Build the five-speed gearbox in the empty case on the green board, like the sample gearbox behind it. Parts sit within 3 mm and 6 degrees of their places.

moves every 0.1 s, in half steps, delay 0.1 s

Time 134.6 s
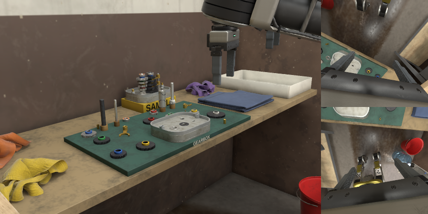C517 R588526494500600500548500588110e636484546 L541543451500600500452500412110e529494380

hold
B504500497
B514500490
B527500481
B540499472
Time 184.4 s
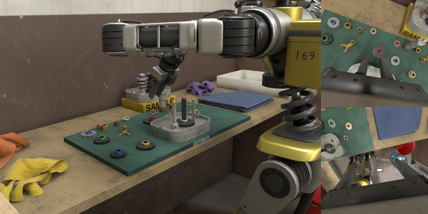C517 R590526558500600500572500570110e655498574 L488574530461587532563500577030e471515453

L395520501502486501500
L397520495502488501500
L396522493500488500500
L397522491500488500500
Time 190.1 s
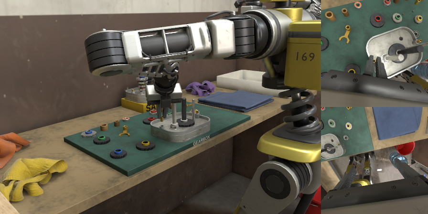C517 R590526558500600500572500570110e655499574 L498585499491587549598500517009e471519410

hold
L498500499
hold
hold
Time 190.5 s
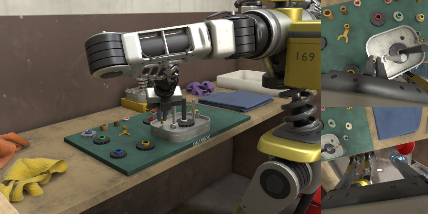C517 R590526558500600500572500570110e655499574 L498586499491587549598500517009e471520410

L500506500
L500514500
L501518498
L501518498
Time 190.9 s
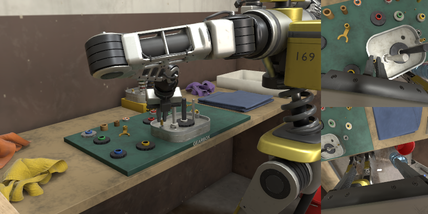C517 R590526558500600500572500570110e655499574 L498587499491587549598500517009e471520410

hold
hold
hold
L501506498
L501504498498500499510
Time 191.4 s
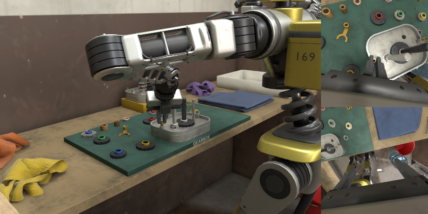C517 R590526558500600500572500570110e655499574 L498588499491586550599500517009e471521410

L500502500
hold
hold
L500498500498500499500
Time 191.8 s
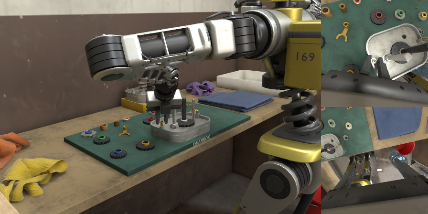C517 R590526558500600500572500570110e655499574 L498589499491586549599500517019e471521410

L501494498486500497500
L499490497472500496500
L501486498466500494500
L501486498464500493500e487470562
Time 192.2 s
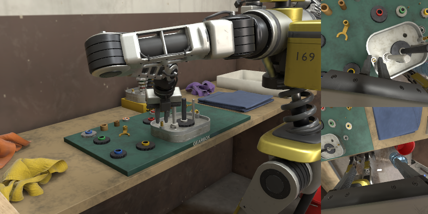C517 R590526558500600500572500570110e655499574 L498588499493591541598500517019e470519414

L501492496464500493500
L501500496464500495500
L501502496465500495500
L501502496468500494500
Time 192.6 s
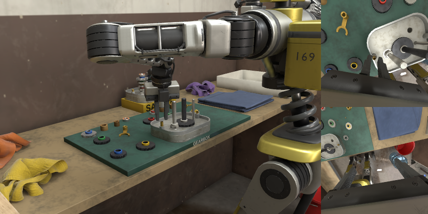C517 R590526558500600500572500570110e655499574 L498586498497599516599500517019e468514427

L501500496480500497500
hold
hold
L500500500500500500481
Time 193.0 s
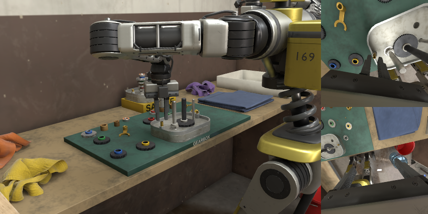C517 R590526558500600500572500570110e655499574 L498586497500600500598500517019e468514434

hold
hold
hold
L500502500
L500508500
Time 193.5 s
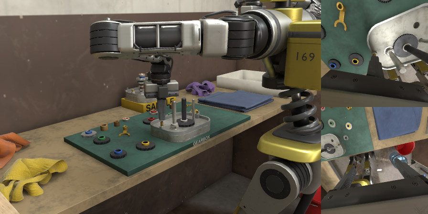C517 R590526558500600500572500570110e655499574 L498586497500600500598500517000e468513434

L500514500
L498518499
L499520497
L499526497
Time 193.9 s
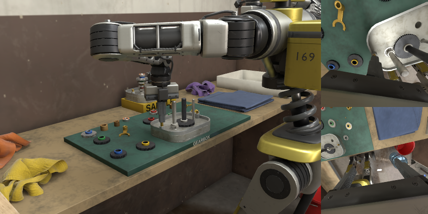C517 R590526558500600500572500570110e655499574 L498588498500600500599500517000e468514435

L498534495
hold
hold
L499522497
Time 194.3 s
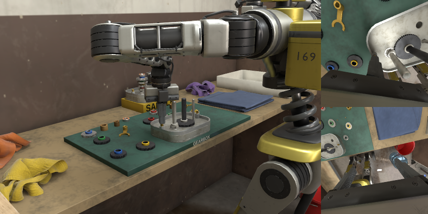C517 R591526558500600500572500570110e655499574 L498589498499600501599500517000e468515434

L499516497
L499510497
L499506497
hold
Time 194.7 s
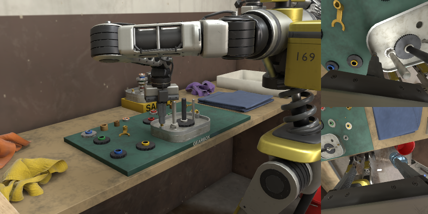C517 R590526558500600500572500570110e655499574 L498589498500600501599500517000e468515435

hold
L497488501
L491472507500498500540
L471464525506492500500
L453472544512486502500
